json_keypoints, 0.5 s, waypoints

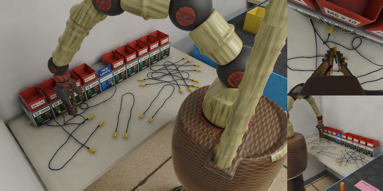R 691 165 72, 0 0 -100, 15 -99 0, 11. Base. Camera -44 602 883, 43 -60 -68, -82 -57 -2
{"arm": {"points": [690.8, 165.1, 192.0, 688.7, 180.4, 72.0, 693.5, 149.8, 72.0]}, "base": [0.0, 0.0, 0.000]}

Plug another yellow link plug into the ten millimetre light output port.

{"arm": {"points": [735.8, 153.4, 172.7, 738.2, 163.7, 52.7, 733.6, 144.1, 52.6]}, "base": [0.1, 0.2, 0.001]}
